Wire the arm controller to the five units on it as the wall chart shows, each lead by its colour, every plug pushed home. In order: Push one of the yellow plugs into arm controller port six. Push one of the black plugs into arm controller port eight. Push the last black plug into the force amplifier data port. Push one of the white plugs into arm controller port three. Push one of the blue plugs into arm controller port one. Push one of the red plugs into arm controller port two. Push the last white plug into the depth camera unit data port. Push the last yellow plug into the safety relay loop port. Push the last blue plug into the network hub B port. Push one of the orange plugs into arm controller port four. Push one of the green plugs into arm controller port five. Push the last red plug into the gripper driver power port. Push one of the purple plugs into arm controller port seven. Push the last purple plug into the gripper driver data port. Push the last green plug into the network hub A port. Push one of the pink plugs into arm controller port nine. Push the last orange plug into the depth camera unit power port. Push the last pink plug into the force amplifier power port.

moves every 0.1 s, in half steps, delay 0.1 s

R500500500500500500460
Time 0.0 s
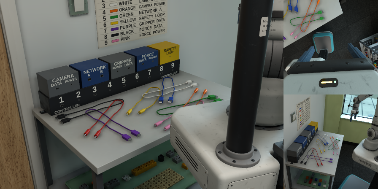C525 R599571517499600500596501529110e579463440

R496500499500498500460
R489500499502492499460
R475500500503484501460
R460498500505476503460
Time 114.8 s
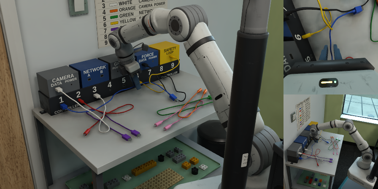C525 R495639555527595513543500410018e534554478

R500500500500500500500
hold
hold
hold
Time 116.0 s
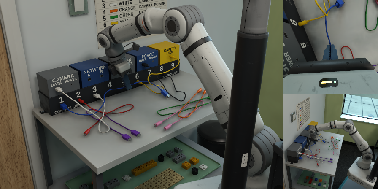C525 R484636546527595512543500410003e530554474

R470490472
R476490476498500501500
R474490472
R471488467
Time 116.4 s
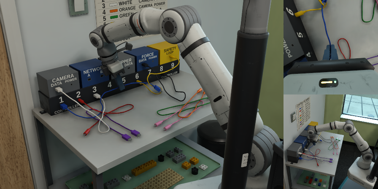C525 R477634540527596512543499410003e527553471

R466484460
R466484458
R471486463
R476488470
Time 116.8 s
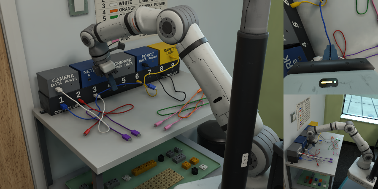C525 R471630532527595512543499410003e525553467

R478490471
R479488467
R479486461
R475484455
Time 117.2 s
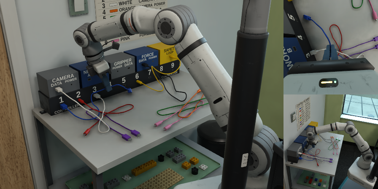C525 R466628525527595512543499410003e524552464

R476486457
R480488464
R486492475
R491494484
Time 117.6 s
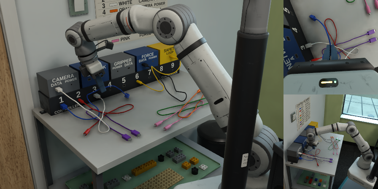C525 R462626517527595512543499410003e523551460

hold
hold
hold
hold
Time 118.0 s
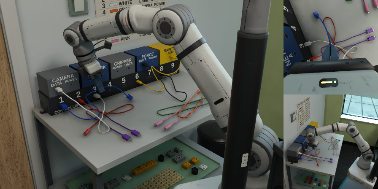C525 R461625517527595512543499410003e522551460

R504506501
R509516503
R517528507
R523536512
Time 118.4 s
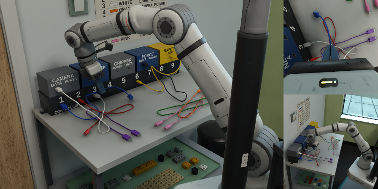C525 R462627517527595512543499410003e523551460

R522536510
R519530508
R518528509500502500500
R521528512500506500500
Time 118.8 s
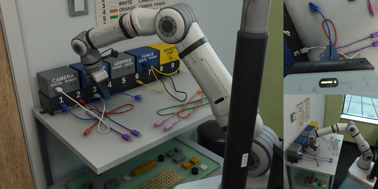C525 R467635519527596512543499410003e524550461

R523532514500508500500
R523532514500508500500
R518526511500508500500
R513518506
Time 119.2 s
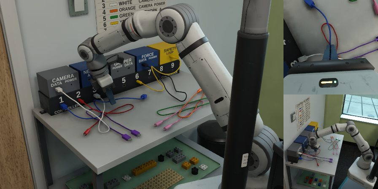C525 R472642522528596510537498407003e525551464

hold
hold
hold
hold
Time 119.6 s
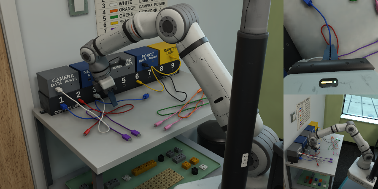C525 R473643522528596509536498407003e525551464

hold
hold
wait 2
R500500500500500500515
hold
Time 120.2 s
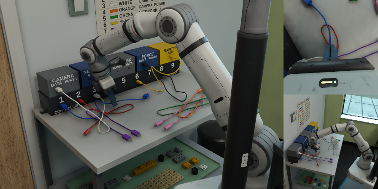C525 R473643522528596509536499407003e525551464

hold
hold
hold
hold
